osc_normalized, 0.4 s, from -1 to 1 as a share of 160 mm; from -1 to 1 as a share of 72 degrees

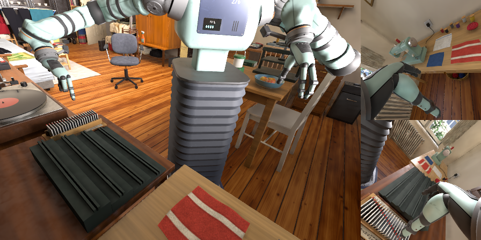R 177 -557 937, 0 -1 -100, 74 67 -1, 61, tips 13 -11 103, 13 89 104, 5 37 62. L 388 113 1060, 0 0 -100, -100 0 0, 81, tips 13 10 103, 18 -89 104, 3 -90 105. Base. Camera 807 -256 1217, -84 15 -52, 13 99 7

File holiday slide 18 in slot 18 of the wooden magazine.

[-0.037, 0.094, 0.060, 0.000, 0.000, 0.000, -0.52, 0.000, 0.000, 0.000, 0.000, 0.000, 0.000, 0.000, 0.000, 0.000, 0.000, 0.000, 0.000, 0.000, 0.000, 0.000, -1.00, 0.000, 0.000, 0.000, 0.000, 0.000, 0.000, 0.000, 0.000, 0.000, 0.000, 0.000, 0.000]
